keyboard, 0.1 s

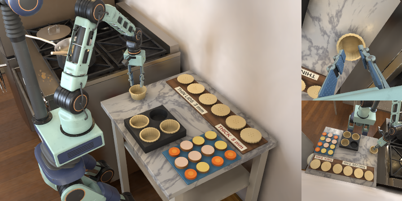R -117 1050 1502, 0 100 0, -96 0 28, 40. Base. Camera 1941, -3 62 79, 100 4 0

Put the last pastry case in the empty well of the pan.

> d1 f5
